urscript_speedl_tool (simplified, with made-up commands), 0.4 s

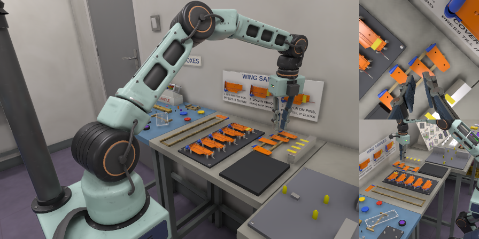R 344 358 761, -1 100 7, 99 0 15, 19. Base. Camera 423, -3 38 92, 100 7 0

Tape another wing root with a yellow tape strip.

speedl(in_tool([-0.069, 0.051, -0.008, 0.05, 0.03, -0.68]), a=5)
rq_move(220)
set_base([0.000, 0.000, 0.000])
